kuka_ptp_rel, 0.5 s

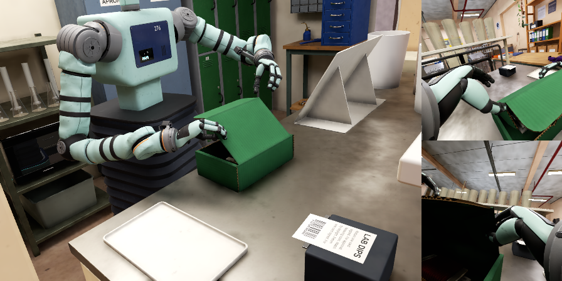R joints -9 18 -1 115 89 -22 -24, 447 -209 132, 65 63 -42, 65 -18 73, 0, tips 11 36 102, 19 48 105, 2 49 104. L joints 45 43 -43 112 64 -47 64, 472 5 201, 1 -66 -75, -87 36 -33, 52, tips 13 -8 104, 18 -72 106, 3 -72 105. Torso joints 371. Base. Camera 861 -873 456, -52 76 -39, 85 52 -9

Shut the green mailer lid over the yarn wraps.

R: PTP_REL {A1 0.00, A2 0.01, A3 0.01, A4 -0.02, A5 0.07, A6 0.00, A7 -0.05}
R: SET_index({index_x 0.2, index_y 1.2, index_z 0.5})
L: PTP_REL {A1 12.19, A2 -6.72, A3 -5.47, A4 3.73, A5 3.21, A6 -33.48, A7 34.52}
L: GRIP(66.9)
L: SET_thumb({thumb_x -0.1, thumb_y 6.2, thumb_z 0.1})
L: SET_index({index_x 0.0, index_y -6.6, index_z 0.1})
L: SET_middle({middle_x 0.0, middle_y -5.2, middle_z 0.1})
